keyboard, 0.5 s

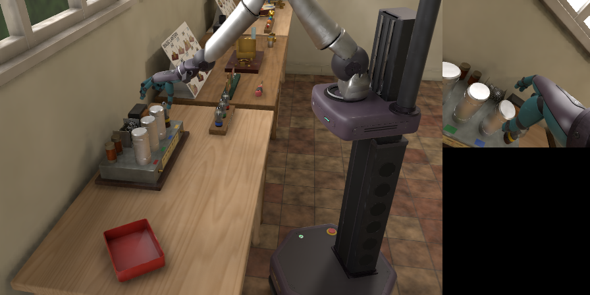R -249 617 1326, -36 93 6, -92 -37 15, 85, tips 15 -3 125, 24 96 126, 6 97 125, -10 40 66, -22 39 60. Base. Camera 1641, -1 53 85, 100 2 0

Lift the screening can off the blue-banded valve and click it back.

> a1 f46 w1 x14 thumb 0 4 0 index 0 -6 0 middle 0 -7 0
